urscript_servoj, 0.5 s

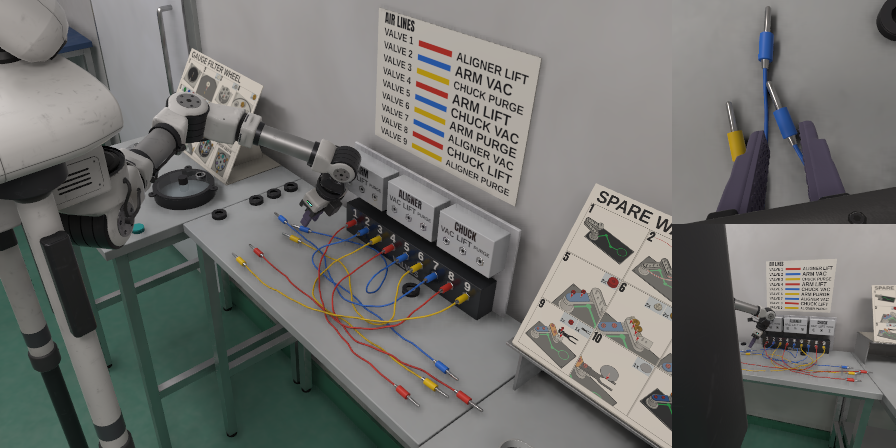R joints -37 97 108 91 99 98 -149, 773 49 48, -5 50 -86, 100 9 -1, 25. Torso joints 687. Camera -101 -963 917, 57 60 -55, 72 -69 -1
servoj([-0.6431, 1.6872, 1.8837, 1.5964, 1.7283, 1.7146, -2.6016])
rq_move(198)
set_torso([0.687])

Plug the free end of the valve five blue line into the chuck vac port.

servoj([-0.6561, 1.6395, 1.9287, 1.5757, 1.7741, 1.6602, -2.5898])
